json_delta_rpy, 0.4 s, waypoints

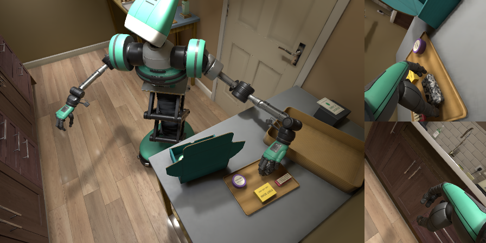R 360 -539 783, 27 -18 -95, 89 -34 31, 27, tips 15 26 125, 24 68 125, 6 68 125, -10 40 66, -22 39 59. L 484 607 869, 25 23 -94, -67 75 1, 87, tips 15 4 125, 24 -98 126, 7 -98 125, -10 -40 66, -21 -39 60. Base. Camera 968 302 1693, -64 -13 -76, -18 98 -2

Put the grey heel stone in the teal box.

{"right": {"thumb": {"thumb_x": 0.0, "thumb_y": -0.6, "thumb_z": -0.1}, "index": {"index_x": 0.8, "index_y": -0.5, "index_z": 0.0}, "middle": {"middle_x": -0.3, "middle_y": 0.0, "middle_z": 0.2}, "ring": {"ring_x": 0.0, "ring_y": 0.1, "ring_z": -0.9}, "little": {"little_x": 0.3, "little_y": -0.1, "little_z": 0.0}}, "left": {"position": {"x": -0.6, "y": -0.6, "z": -10.3}, "thumb": {"thumb_x": 0.1, "thumb_y": 0.0, "thumb_z": 0.0}, "index": {"index_x": -0.1, "index_y": 0.0, "index_z": 0.0}, "middle": {"middle_x": -0.1, "middle_y": 0.4, "middle_z": -0.1}, "ring": {"ring_x": 0.0, "ring_y": -0.1, "ring_z": -0.5}, "little": {"little_x": 0.3, "little_y": 0.1, "little_z": 0.1}}}
